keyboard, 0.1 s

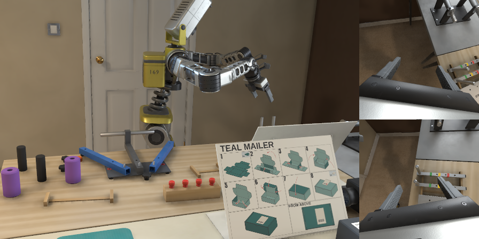R 416 415 1829, 49 80 36, 59 0 -81, 92. L 487 417 2145, 59 80 -9, -16 0 -99, 92. Base. Camera 670, 1 28 96, 100 -4 0

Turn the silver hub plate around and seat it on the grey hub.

L> s1 B 0 0 -2.3
